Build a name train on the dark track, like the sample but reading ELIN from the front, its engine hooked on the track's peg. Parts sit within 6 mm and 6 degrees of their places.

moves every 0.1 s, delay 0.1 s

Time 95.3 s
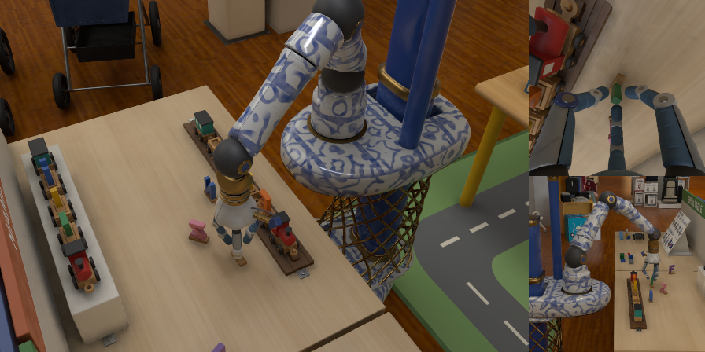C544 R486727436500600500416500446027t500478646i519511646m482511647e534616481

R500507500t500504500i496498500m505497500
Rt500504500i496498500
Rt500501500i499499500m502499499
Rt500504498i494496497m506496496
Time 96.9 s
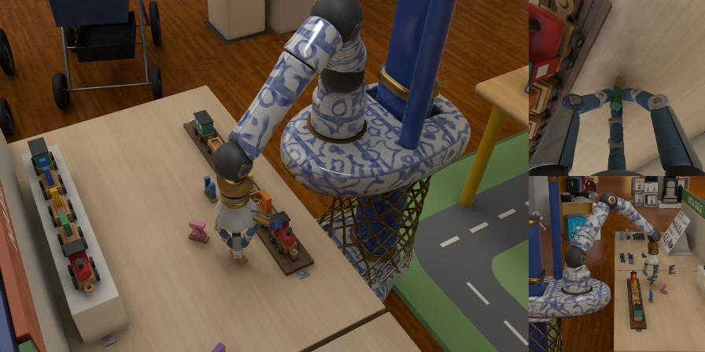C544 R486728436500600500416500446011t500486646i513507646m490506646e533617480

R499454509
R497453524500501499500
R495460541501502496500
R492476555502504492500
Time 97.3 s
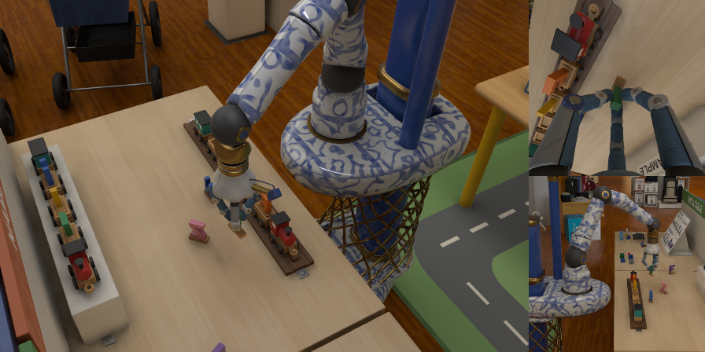C544 R485712441500600500416500446011t500486646i513507646m490506646e536609490

R491490562503507489500
R491498565504507489500
R492500565503506489500e491495517
R492500565502506490500
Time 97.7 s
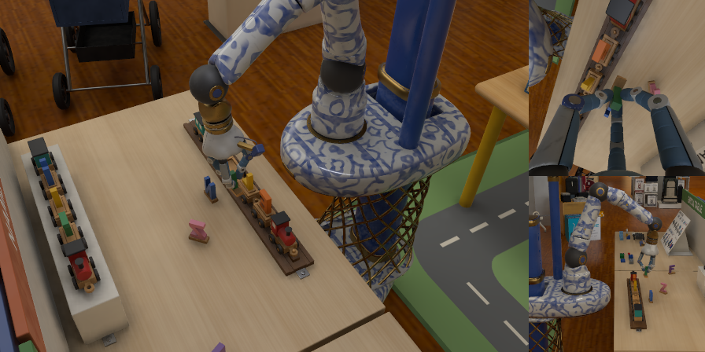C544 R482705465513599502413512453011t500486646i513507646m490506646e533603503

R491500563502506491500
R492501555502505491500
R494504543502504491500
R495511533502503494500
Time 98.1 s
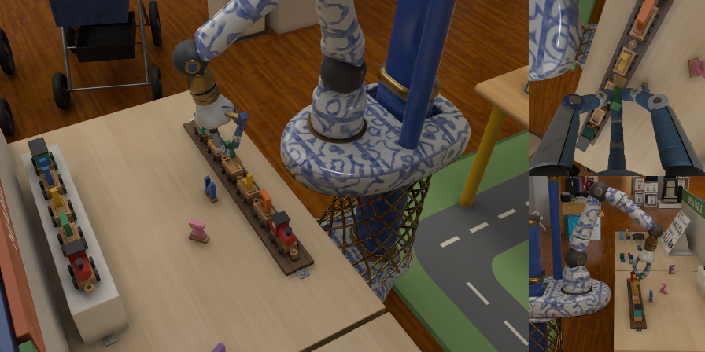C544 R478705493528596502412526461011t500486646i513507646m490506646e529602510

R497518525
R499521515
R500519506
R499512501
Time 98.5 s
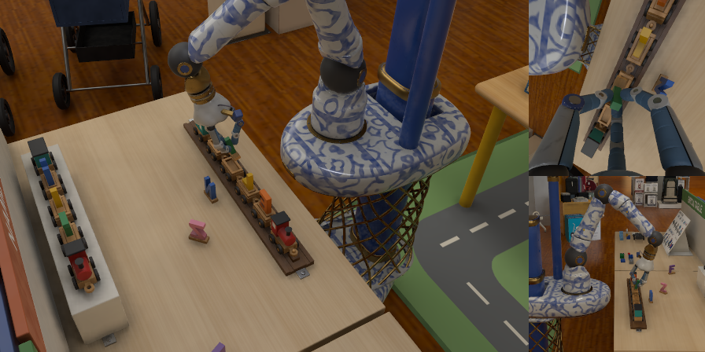C544 R477713502531595503412530463011t500486646i513507646m490506646e523604508

hold
hold
hold
R499504501
R498509502499500501500
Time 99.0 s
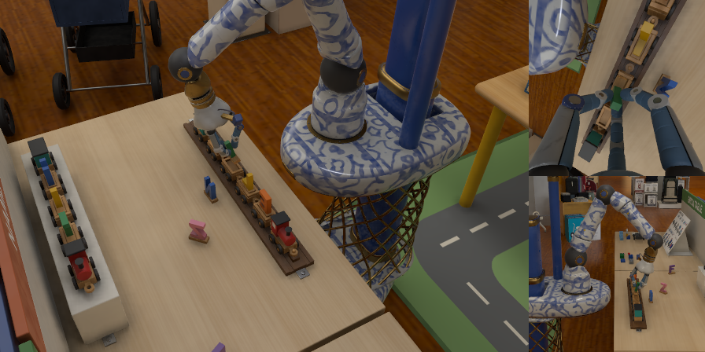C544 R477715502531595503412530463011t500486646i513507646m490506646e522605507

R498510502
R500508501
R500506500
R500504499i492497497m505497498
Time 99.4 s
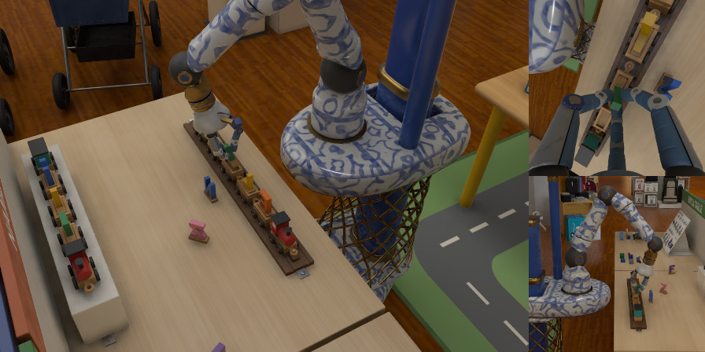C544 R477718503531595502412529463011t500486646i513507646m490506646e520606505

R500502500
R499501500
R498501501500500501500
R498500501499500503500
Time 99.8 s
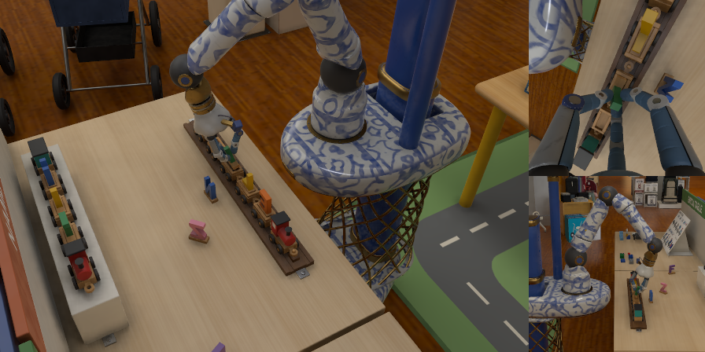C544 R476720503530595502412529463011t500486646i512507646m489506646e519607505

R500500502499500508500
R503501502499500511500
R506501501499500512500
R506501500499500512500i493497497m507498497
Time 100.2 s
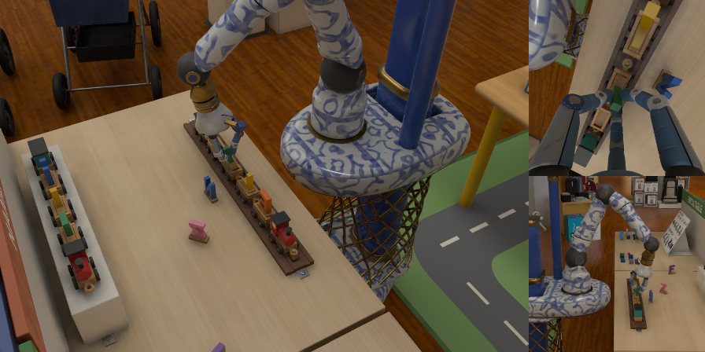C544 R476720503521598501409520462011t500486646i512507646m489506646e523604508

R505501500499500511500
R505502500499500508500
R503502500499500505500
R502502500500500502500
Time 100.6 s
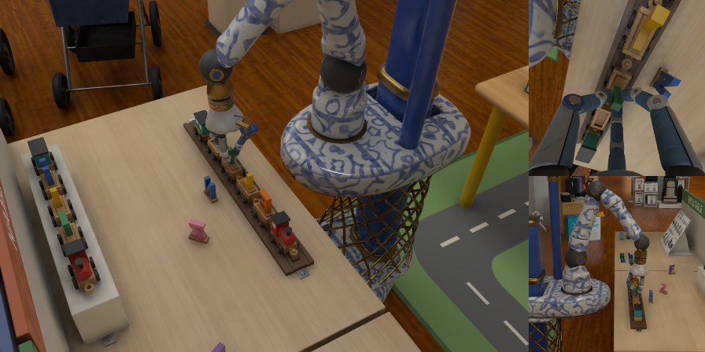C544 R478721503507600499408506462011t500486646i513507646m490506646e530600514

hold
hold
hold
Rt500502499i496498498m503499498
Rt500501500i499500500m501500500
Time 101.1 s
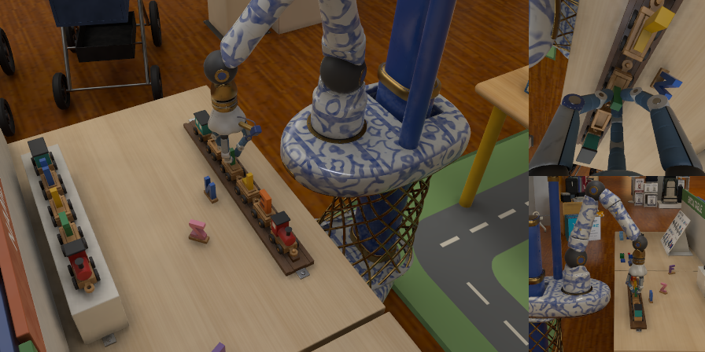C544 R478721503504600499407504462011t500486646i513507646m490506646e531600515

Rt500499500i501501500m499501500
Rt500498500i501501500m499501500
Rt500497500i502501500m498501500
Rt500497500i502501500m497501500
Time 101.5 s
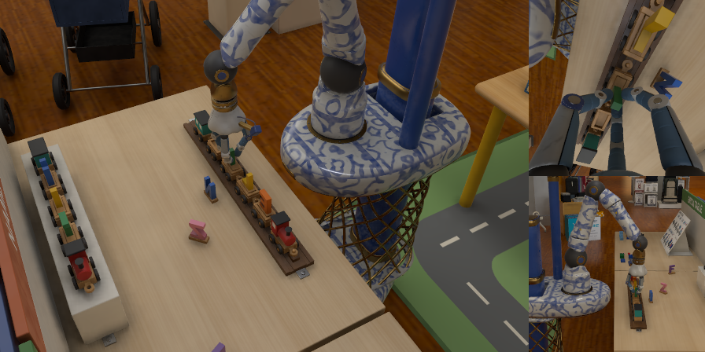C544 R478721503504600499407504462014t500485646i514508647m489507646e531600515

Ri503502500m495503500
Rt500498500
hold
Rm498501500
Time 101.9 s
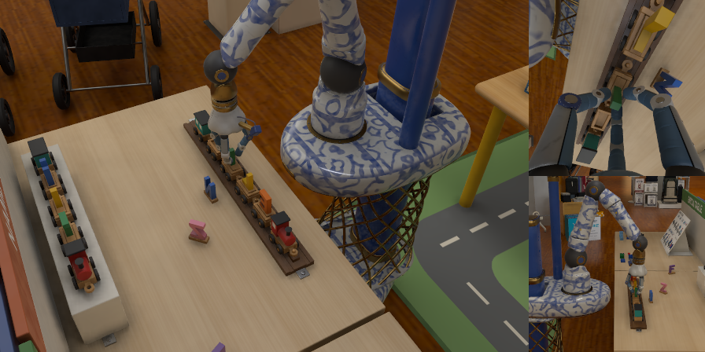C544 R478721503504600499407504462021t500481646i517510647m484509646e531600515

Rt500499500
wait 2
R500491500
R499480499
R497469494
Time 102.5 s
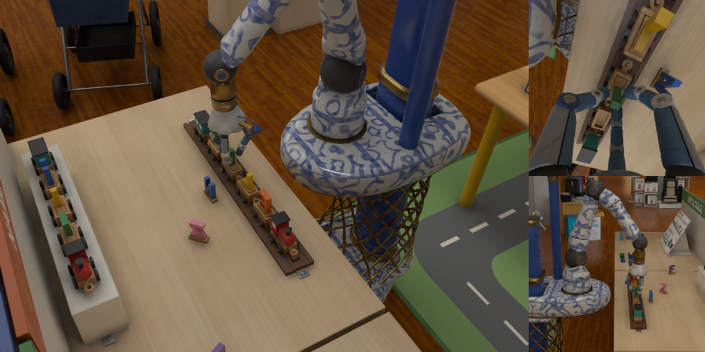C544 R478720503504600499408504462024t500480646i517510647m482510646e532599516

R494463488500497500500t500497501i503501500m497502501
R488470478500482501500t500496501i503502500
R484482470500466502500t500497500m497502500
R483495467500459502500i502501500e492506475
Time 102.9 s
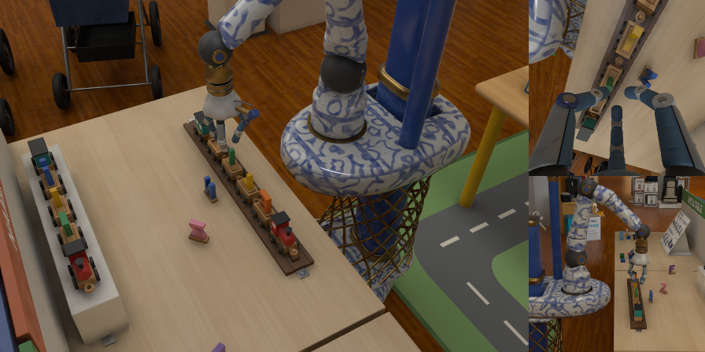C544 R476707498503600499412502453028t500478647i519511647m481511647e536597522

R484503470500460502500
R487511475499472502500
R489518481499485501500
R493524488499494501500
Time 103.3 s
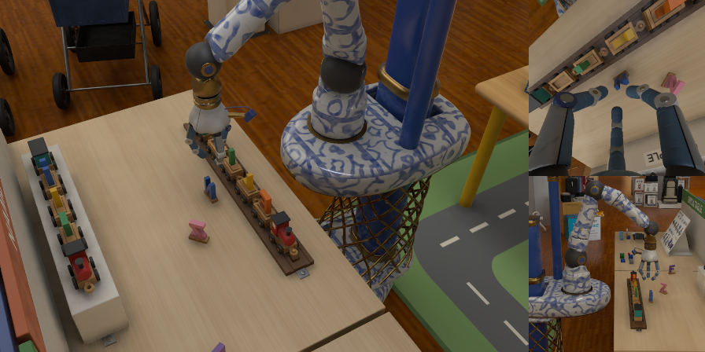C544 R469707485501600501448501415032t500476646i521512647m479512646e532600512

R496527493
R498525497
R500519499
R500510500
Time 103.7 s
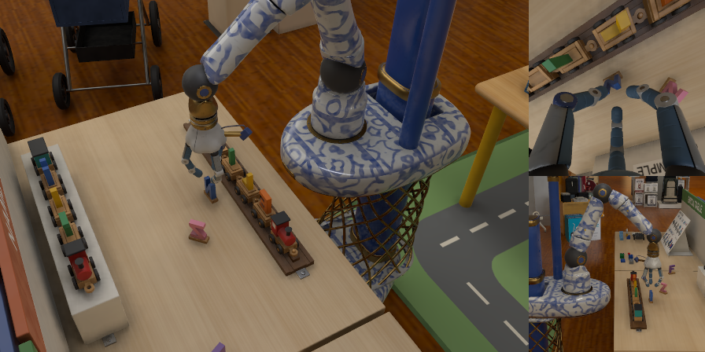C544 R467717482500600500452500412032t500476646i521512647m479512646e527604504

R500503501500500500500
hold
hold
R501507500
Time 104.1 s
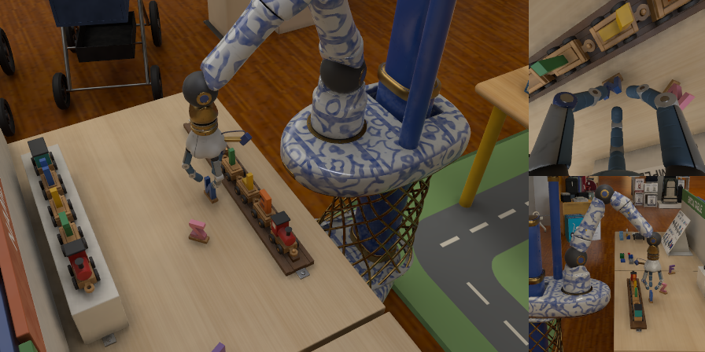C544 R467721482500600500452500412032t500476646i521512647m479512646e526605503

R502514500
R502518500500499500500
R501518500t500502500i497498500m502499500
R501516500t500508500i495497500m507496500
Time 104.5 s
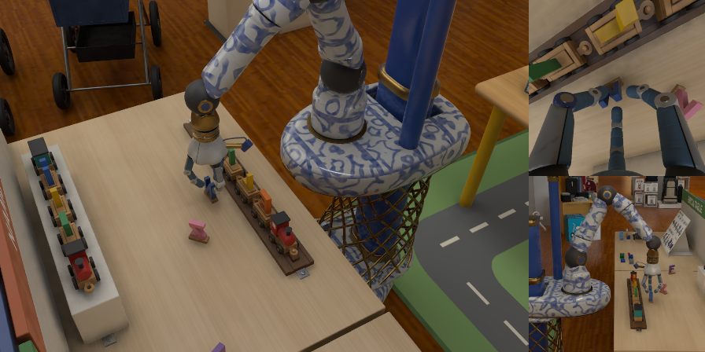C544 R468726482500600500453500412032t500476646i521512647m479512646e524607501

R501514500t500504500m509495500
R500508501t500505500i495497500m504497500
Rt500504500i495497500m504498500
Rt500503499i496498498m503498498
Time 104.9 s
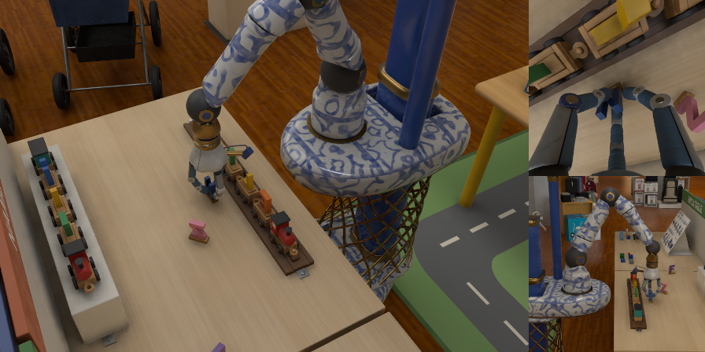C544 R468731482500600500453500412019t500482646i516509647m486508647e521609498

Rt500501500i498499500m502499500
Ri496497500m500499500
Ri497498500
Ri495497500
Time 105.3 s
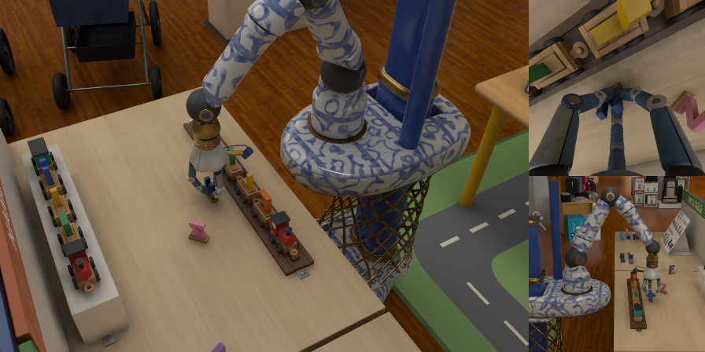C544 R468731482500600500453500412014t500484647i512507647m486508647e521609498

Rt500503499i497499498m504498498
Rt500505498i497498498m506497497
Rt500505498m507496497
hold
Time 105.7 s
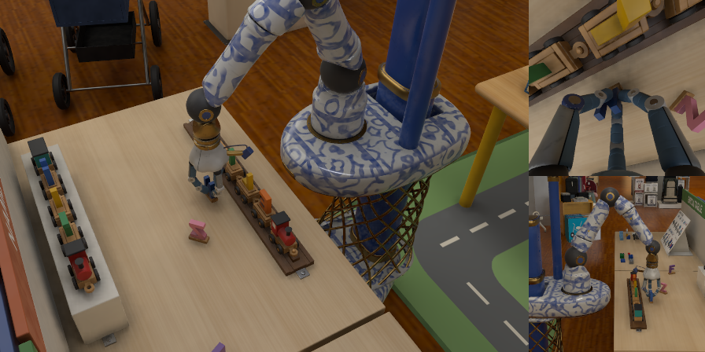C544 R468731482500600500453500412011t500485646i510505646m488507646e521609498

Ri497499499m505496498
hold
hold
R500491500
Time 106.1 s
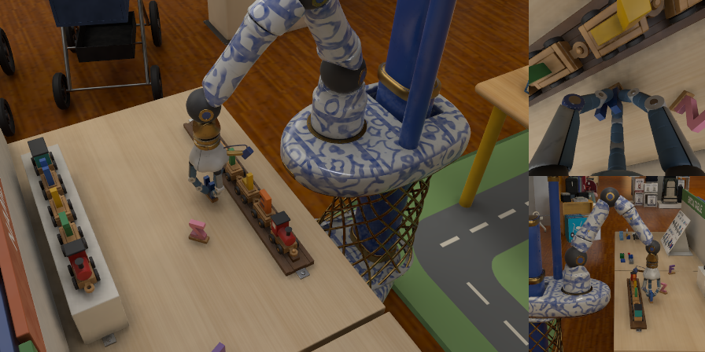C544 R468731482500600500453500412011t500485646i510505646m488507647e521609498

R500481501
R501470509
R500465519500500499500
R500469533501502494500i497498498m504495497e508490520
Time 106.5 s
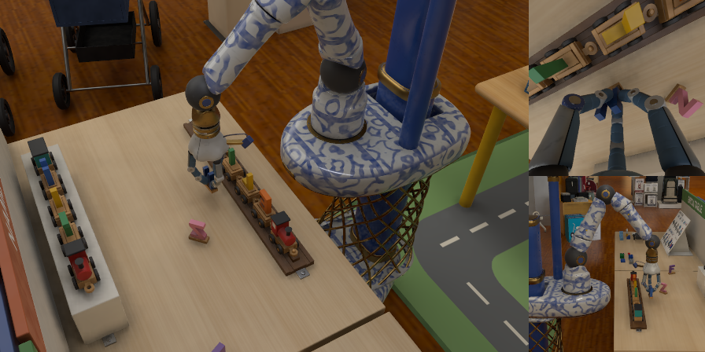C544 R468724483500600500453500412011t500485646i510506646m488507647e524606503

R499478545503504488500t500505498i496498498m505494497
R499486553503504486500m506494496
R500490556502503486500i495498497
R500493550502502488500t500506497
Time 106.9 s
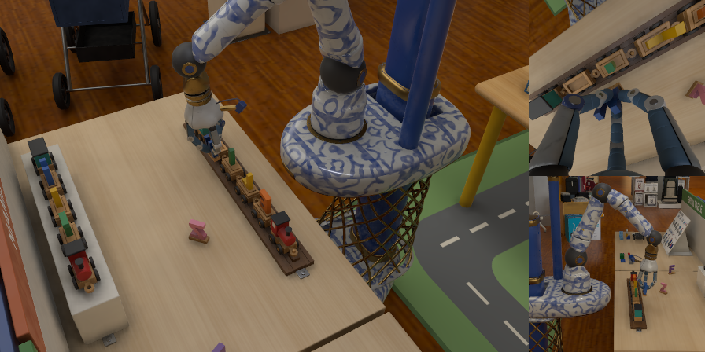C544 R468713504515599502450509414010t500485646i509505646m488507646e524603510

R500497538502501490500i496498498
R500504524
R500510513501501498500
R500509505
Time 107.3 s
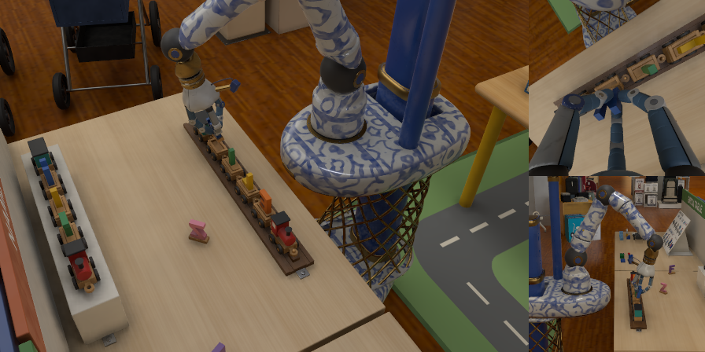C544 R468713518526597503450516415010t500485646i509505646m488507646e518604512

R500504501501500500500
hold
hold
R500506500500497501500
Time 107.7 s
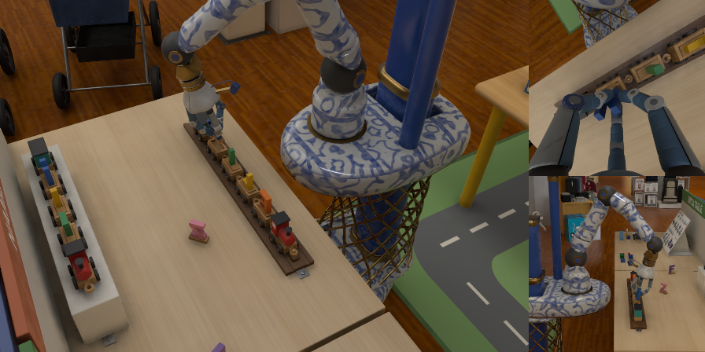C544 R468715518526596504450517415010t500485646i509505646m488507646e517605512

R500511501500496502500
R500511501500497502500
R500509500
R500506500i497498499
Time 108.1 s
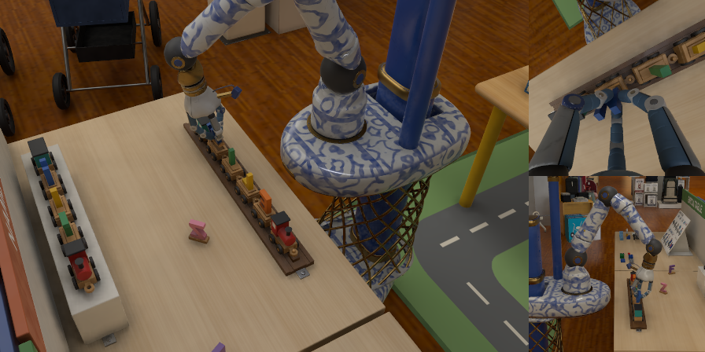C544 R468718519524597505453516413010t500485646i509505646m488507646e516606511

R500504500
hold
R499501501
R498501501500500502500
